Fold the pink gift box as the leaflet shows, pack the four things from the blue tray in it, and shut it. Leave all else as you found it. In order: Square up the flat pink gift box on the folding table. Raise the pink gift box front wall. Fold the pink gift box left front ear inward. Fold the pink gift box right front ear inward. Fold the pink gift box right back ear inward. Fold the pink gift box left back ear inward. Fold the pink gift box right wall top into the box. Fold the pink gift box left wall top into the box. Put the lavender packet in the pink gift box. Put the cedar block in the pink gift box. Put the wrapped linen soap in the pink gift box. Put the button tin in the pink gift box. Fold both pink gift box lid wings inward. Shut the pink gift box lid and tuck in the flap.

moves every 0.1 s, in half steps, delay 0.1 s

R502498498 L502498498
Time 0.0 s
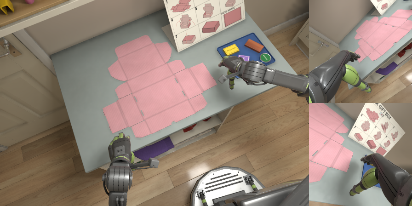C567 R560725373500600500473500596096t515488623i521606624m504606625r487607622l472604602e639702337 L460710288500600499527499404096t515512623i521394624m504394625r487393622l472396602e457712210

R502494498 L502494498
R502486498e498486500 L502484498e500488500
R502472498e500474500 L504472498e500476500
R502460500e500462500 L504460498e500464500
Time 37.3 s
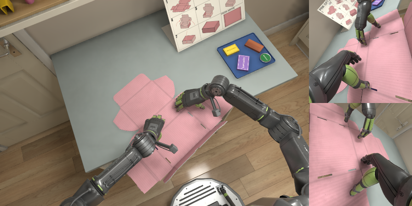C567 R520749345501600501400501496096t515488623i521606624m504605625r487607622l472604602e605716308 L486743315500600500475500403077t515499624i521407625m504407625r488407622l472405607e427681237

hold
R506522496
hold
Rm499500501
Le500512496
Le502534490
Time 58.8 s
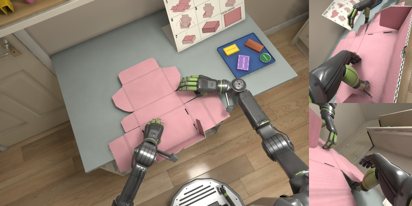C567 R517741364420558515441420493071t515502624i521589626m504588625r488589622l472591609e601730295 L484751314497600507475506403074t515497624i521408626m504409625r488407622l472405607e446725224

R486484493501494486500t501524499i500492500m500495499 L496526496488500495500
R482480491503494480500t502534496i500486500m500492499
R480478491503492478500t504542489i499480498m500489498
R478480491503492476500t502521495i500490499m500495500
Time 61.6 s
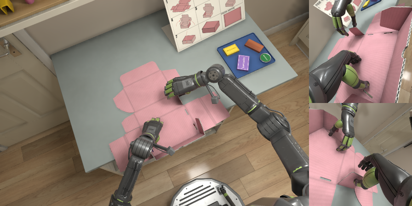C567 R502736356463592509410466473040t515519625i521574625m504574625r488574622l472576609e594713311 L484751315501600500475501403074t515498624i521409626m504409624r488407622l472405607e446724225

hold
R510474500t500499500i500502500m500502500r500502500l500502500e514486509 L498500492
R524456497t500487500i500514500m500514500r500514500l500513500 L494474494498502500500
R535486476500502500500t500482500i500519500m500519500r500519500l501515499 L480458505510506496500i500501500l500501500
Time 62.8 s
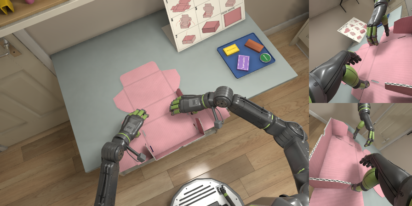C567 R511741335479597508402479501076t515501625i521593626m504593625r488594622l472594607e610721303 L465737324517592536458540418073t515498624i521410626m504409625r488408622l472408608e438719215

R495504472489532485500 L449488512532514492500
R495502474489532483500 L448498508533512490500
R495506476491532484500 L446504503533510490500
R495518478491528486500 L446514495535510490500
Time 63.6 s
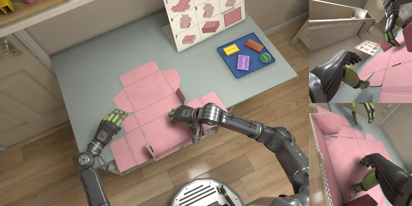C567 R509749326499600500408499540076t515501625i521593626m504593625r488594622l472594607e602726300 L441739326538561570458579454073t515498624i521410626m504409625r488409622l472408608e447727220

R502516500 L492504498
R504514498
hold
hold
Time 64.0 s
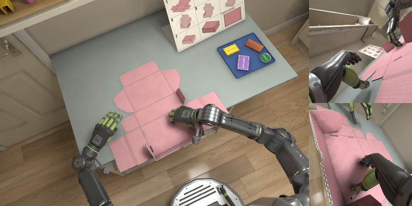C567 R509750326499600500408499540076t515501625i521592626m504592625r488594622l472594607e603726300 L439741325540555573460582460073t515498624i521410626m504409625r488409622l472408608e448727222

Rm500502501
hold
Rt501500499m500503501
Ri500501499 L504496498
hold
Rt501500500m500504501
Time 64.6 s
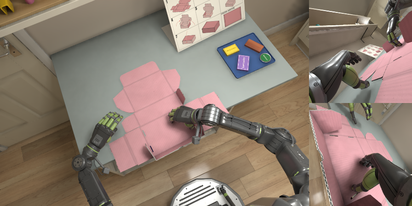C567 R509750326498600501408498540076t515500624i521593625m504592625r488594622l472594607e603726300 L439740325540556573459582460073t515498624i521410626m504409625r488409622l472408608e448727221

hold
Ri500500501
Rt501500501
R506510496504500500500m499505502
R506506492516500505500
R508506490526500509500
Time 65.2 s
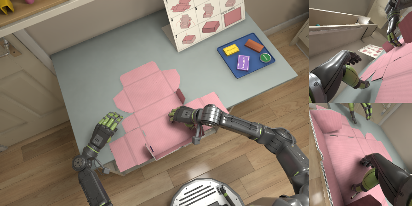C567 R509750326497600504408496540078t515501624i521593626m504594626r488594622l472594607e604727299 L439741325540556573459582459073t515498624i521410626m504409625r488409622l472408608e448727221

R509506488529500513500t501502501m500502500
R508508490531500513500t501513500i500494500m500497499
R508508490531500513500t501526499i499488501m501493499
R506510492531498513500t502540495i499482500m501488499 L502498500
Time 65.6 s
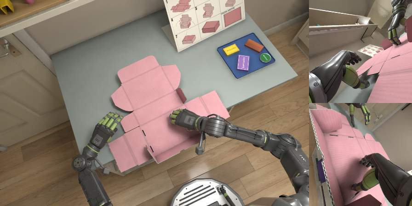C567 R510749325489596525410480538075t515503625i521589626m504595626r488594622l472594607e610731292 L439740325540556573459582460073t515498624i521410626m504409625r488409622l472408608e448727221

R504510494531498513500t502531496m500490499
R504512498524500509500t502511499i500496500m500497500 L512500507
R500508500512500507500t500481501i501506499m500497500r500489500l500493502 L531502517
Rt501462501i501517499m500508500r500500499l500500501 L547502524
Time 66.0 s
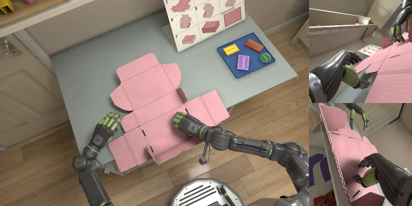C567 R510749324481589542412466533034t515532622i520577626m504585625r488593622l473594607e614734286 L441740326539556573459582460073t515498624i521410626m504409625r488409622l472408608e449728222

Rt501457499r500503500l500501500 L551502526
R508514502492500496500t502457498i500509500l500502500 L541500520t500495500i500501500m500501500r500502500l500501500
R510520504478500489500t504460495l500501500 L524496509500500502500t500485500i500506500m500504500
R508524508471500487500t507464494 Lt500494500i500503500m500502500
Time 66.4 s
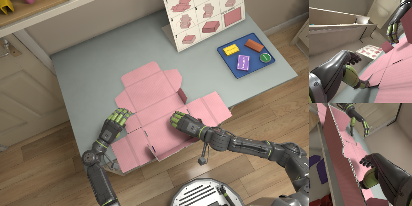C567 R509747324481590540412467533070t510507624i521593625m504592625r488593622l472593608e612732289 L450741331539556573459582460069t515494624i521410626m504410625r488410622l473411609e452730223

R502518510469500487500t508477494 L502498500498500502500t500504500i501500500
R500510510469500487500t505493497 L502498500498500502500t500509500i500498500
R500510508469500489500t503501500l500501500
R502514506469500489500t502506502 L502496498500500502500t500502500
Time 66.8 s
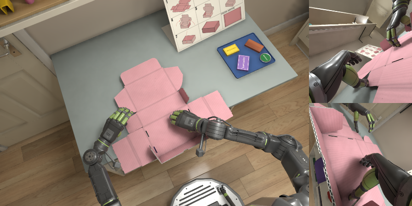C567 R509750325492598518409486538096t516477618i521593625m504592625r488594622l472594608e607728296 L450741331539557572458581458068t515495624i521412626m504412625r488410622l473413610e452730223

R502518506469500487500t504510503 L502496498498500502500
R502520504474500489500t503512503 L506492500496502506500t500495500i500502500m500501500r500503500l499499499
Rt499514503m500501501 L512486507489504512500t501482499i500508500m500505500
Rt498513503 L518482511487506513500t500495500i500504500r500505500l499501499e472478501
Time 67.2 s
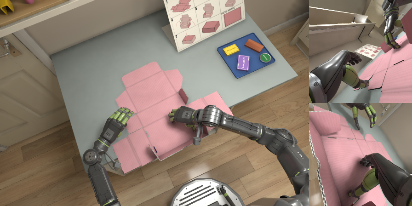C567 R509750326497600500408498539088t519488621i521592625m504592624r488594622l472593608e603726300 L451740331537560570455578457065t515493624i521413626m504412625r488412622l473414610e450728223

Rt497510502 L520480511485508515500t500493500i500505500m500504500l499499499e472476505
Rt497508502m500502502 L520482509483508515500t500484498i500510499m500507500r500505500l499501499e475476511
R504524496496500494500t497507501m500502502 L524482511483508517500t500497500i500502500m500501500l499500498e477472515
Rt497508501 L527486515481510519500t500490498i500507499m500505499r500505500l499501498e477468521
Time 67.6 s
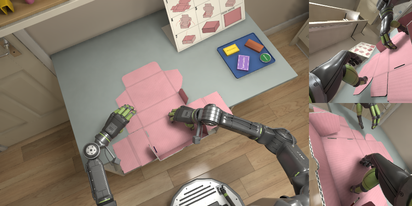C567 R509750326498600500408498540081t517496624i521593625m504592624r488594622l472593608e603726300 L455737333533572561444567451040t515476624i521423625m504420625r488417622l473419611e445723224

Rt497508501m500503502 L529490515479510521500t500509501i500498500m500502500l500501498
Rt497509501 L529494515479510521500t500505500i500501500m500504500r500505500l500502499
Rt497509501 L529498515479510523500t500506501l500502500
Rt497509501 L533504516479508523500t500499500i500504500m500504500r500504500l500504500
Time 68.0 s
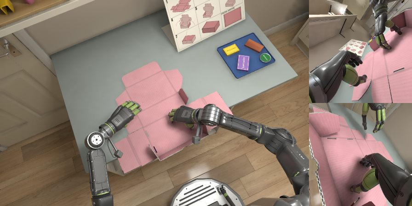C567 R509750326498600500408498540079t516498624i521593625m504592624r488594622l472593608e603726300 L461736335525585546431549447043t515481624i521424625m504423625r488423622l473420609e441716231

Rt497509501m501504503 L533506518479508523500t500495500i500502500m499500500
Rt497509501 L535510518479508519500t501483497i500507499m500503499r500504500l500504500
L537520522481508515500t500495499i500503500m500501500
Rt498508500m500505502 L535528520485506511500t501487497i500509499m500506500r500503500l500503500
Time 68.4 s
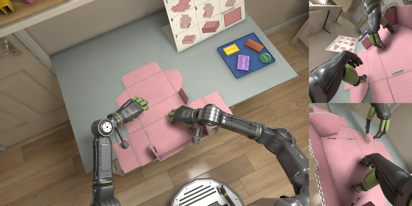C567 R509750326498600500408498540076t515501625i521593626m504591625r488594622l472593608e603726300 L468738338513594531421529445029t516471623i521429625m504426624r488427622l472425609e443710241

L525528515490504508500t499506502i500500501m500503501
Rm500506502 L516526511492504506500t500501501i500501500m500501500
L512524509494504506500t499508502i500497501m500501501l500501500
Rt499505500 L510518506496502506500m500501500
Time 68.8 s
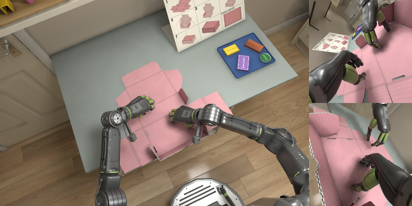C567 R509750326498600500408498540074t514503624i521593626m504592625r488594622l472593608e603726300 L473744341508597523418520446027t515472624i521432625m504429625r488429622l472427609e447709247

Rt499504500
Rm501507501 L494488498502498498500t500505500i500496500m500497500r500497500l500496500
Rt500502500 L482466489510496492500
L469456481517494487500
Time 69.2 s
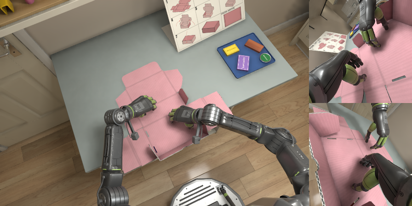C567 R509750326498600500408498540073t514504624i521593626m504592625r488594622l472593608e602726300 L473744341507597523418519446035t515478624i521428626m504428625r488428622l472425609e446710245

Rt500501500m500508501 L459460476519494485500
R504526496t500500501 L465472480515494489500
L482488489
Rt500499501
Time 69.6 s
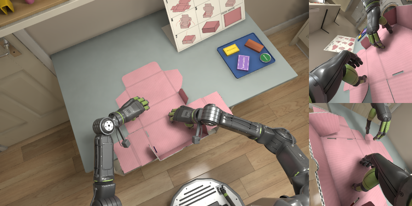C567 R509750326498600500408498540073t514504625i521593626m504591625r488594622l472593608e602726300 L466737337514593535423532446038t515480624i521427626m504427625r488426622l472424609e441712237

Rm500509501
Rt500498500
Rt501497499m500510501
Rt501496499 L500498500500500498500
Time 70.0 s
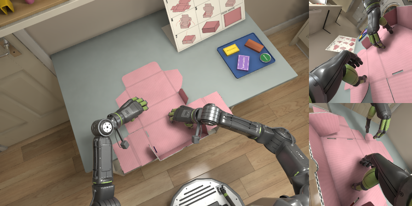C567 R509750326499600500408499540073t514504625i521593626m504591625r488594622l472593608e602726300 L466737337515593535423532446038t515480624i521427626m504427625r488426622l472424609e441712237

Rm500511501 L500500502
Rt501496500
Rt501495500
Rm499512501
Rt501494499
Rm499513501 L498500498502500498500t500505500i500495500m500494500r500494500l500495500
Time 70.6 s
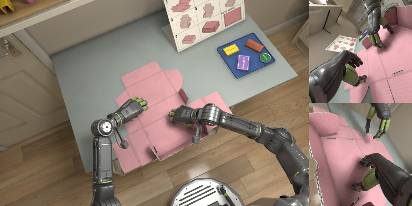C567 R509750326498600500408499540074t514503625i521593626m504591625r488594622l472593608e602726300 L465737338515593535423533446038t515480624i521427626m504427625r488426622l472424609e442712237

Rt502494499 L482502489510496490500t500517500i500483500m500483500r500485500l501487500
L465506478517492481500m500484500r500485500l501487499
L455510472521490477500r500489500
L455508472523488477500l500497499
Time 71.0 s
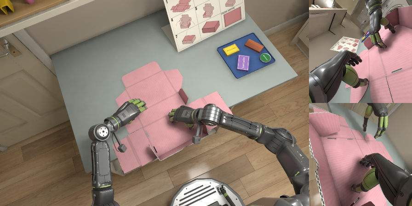C567 R509750326498600500408498540078t515500624i521593626m504593625r488594622l472593608e603726300 L461738335522587543429545446069t515495624i521411626m504411626r488412622l473411609e441717229

Rt501497500 L457508472523488477500
R506524496498500496500t501498501 L457510474523490477500
R506518494510498500500 L457512474523490475500
R508510490524498505500m500510501 L457510474523490475500e517526473
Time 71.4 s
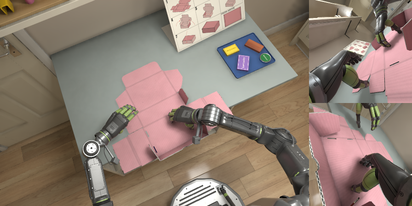C567 R509750326497600501408497540081t515499624i521593626m504598626r488594622l472593608e603726299 L452739329532573560443566451072t515497624i521410626m504409625r488408622l473408608e445725220

R511510488532498509500t500499500m500504500 L459508474523490477500e519522479
R511510488533498514500m501500500 L465506476521490479500
R511510488533498516500t500500499m501498500 L481504485513494487500
R510512490535498516500m501495500
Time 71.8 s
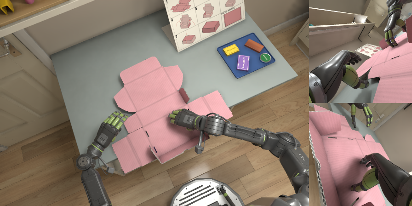C567 R509749325489596524409481537084t516499625i521593626m503603626r488594622l472593608e610730293 L443740325538556573459581459072t515497624i521410626m504409625r488408622l473408608e449729217

R508514492535500516500m501493500 L502498500
R508514494533500514500t500501500m500492500
R508514496520498507500m500491500
R506514500508498502500t500502501m500491500
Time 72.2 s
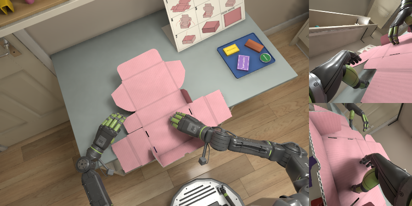C567 R510748323479586546412463530081t515499624i521593626m504599625r488594622l472593608e615734285 L443740324539556574460582459072t515497624i521410626m504409625r488408622l473408608e449729218

Rm500492500
Rt500502501
R504514506498500498500
R502514508490500496500m500496500
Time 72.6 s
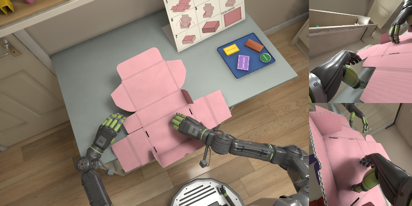C567 R510748323479586547412462529078t515500625i521593626m504593625r488594622l472593608e615734285 L443740324539556574460582459072t515497624i521410626m504409625r488408622l473408608e449729218

R500514510482502493500m500496501 L506500502
R500514510486500495500t501502500 L524502509
R502514506494500498500t502503500 L543504516
L553502521
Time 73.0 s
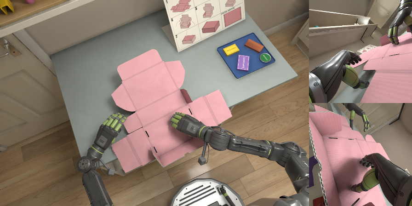C567 R509748324482590539411468532078t514498624i521593626m504591625r488594622l472593608e613733288 L446741325539556574460582459072t515497624i521410626m504409625r488408622l473408608e450730218

R506514506498500500500t502505500m501499500 L551500520t500498500i500499500r500502500l500501501
R504516508488500495500t503505501 L531500513t500492500i500502500m500502500
R501516512478500491500 L512500507498500502500t500499500i500502500
R499518512472500489500t503505501 L500498504t501491500i500503500r500504500l500503501
